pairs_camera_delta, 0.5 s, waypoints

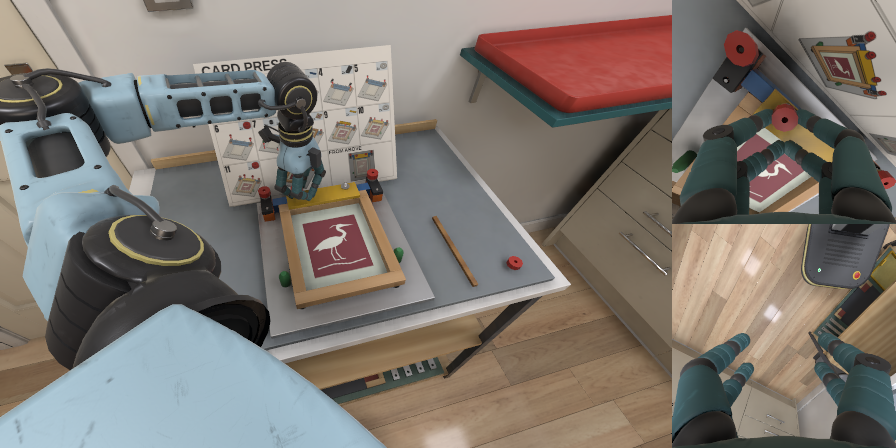R 429 334 216, 0 64 77, -78 -49 40, 70, tips 19 -43 131, 19 43 131, -19 43 131, -19 -43 131. L -71 -69 644, 0 64 77, 56 -63 53, 18, tips 19 18 130, 19 -17 130, -19 -4 126, -19 6 126. Base. Head 46 50. Camera 533, 0 -64 -77

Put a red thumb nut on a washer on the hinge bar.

R: position x=+0 y=+0 z=+0 grip=-1 thumb thumb_x=+0 thumb_y=+0 thumb_z=+0 index index_x=+0 index_y=+0 index_z=+0 middle middle_x=+0 middle_y=+0 middle_z=+0 ring ring_x=+0 ring_y=+0 ring_z=+0 | L: position x=-22 y=+6 z=-5 rotation rx=+0.0 ry=+49.9 rz=+59.6 grip=-15 thumb thumb_x=+0 thumb_y=-22 thumb_z=-10 index index_x=+0 index_y=+34 index_z=-20 middle middle_x=+0 middle_y=+19 middle_z=-12 ring ring_x=+0 ring_y=-19 ring_z=-12
